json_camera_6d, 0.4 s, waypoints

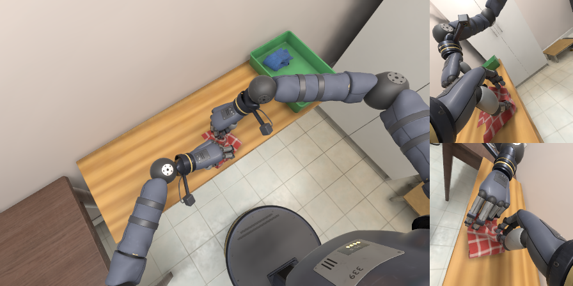R 29 -33 734, 1 34 94, -97 25 -8, 0, tips 16 46 121, 24 57 125, 5 47 121, -10 43 56, -22 42 51. L 29 55 734, 41 11 90, -79 54 29, 39, tips 15 -19 124, 24 -74 125, 6 -73 125, -10 -40 65, -22 -40 58. Base. Camera 751, -1 -34 -94
{"right": {"position": [0.029, -0.033, 0.734], "rotation": [0.262, 0.906, -0.334, -0.965, 0.249, -0.082], "gripper": 0.000, "thumb": [0.016, 0.046, 0.121], "index": [0.024, 0.057, 0.125], "middle": [0.005, 0.047, 0.121], "ring": [-0.010, 0.043, 0.056], "little": [-0.022, 0.042, 0.051]}, "left": {"position": [0.029, 0.055, 0.734], "rotation": [0.454, 0.836, -0.309, -0.790, 0.538, 0.294], "gripper": 0.039, "thumb": [0.015, -0.019, 0.124], "index": [0.024, -0.074, 0.125], "middle": [0.006, -0.073, 0.125], "ring": [-0.010, -0.040, 0.065], "little": [-0.022, -0.040, 0.058]}, "base": [0.000, 0.000, 0.000]}

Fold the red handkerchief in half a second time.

{"right": {"position": [0.028, -0.032, 0.735], "rotation": [0.262, 0.905, -0.334, -0.965, 0.249, -0.081], "gripper": 0.000, "thumb": [0.018, 0.064, 0.112], "index": [0.021, 0.044, 0.120], "middle": [0.005, 0.041, 0.118], "ring": [-0.010, 0.043, 0.055], "little": [-0.022, 0.042, 0.051]}, "left": {"position": [0.007, 0.051, 0.716], "rotation": [0.500, 0.810, -0.308, -0.815, 0.560, 0.148], "gripper": 0.038, "thumb": [0.015, -0.020, 0.124], "index": [0.024, -0.074, 0.125], "middle": [0.006, -0.074, 0.125], "ring": [-0.010, -0.040, 0.065], "little": [-0.022, -0.039, 0.059]}, "base": [0.000, 0.000, 0.000]}
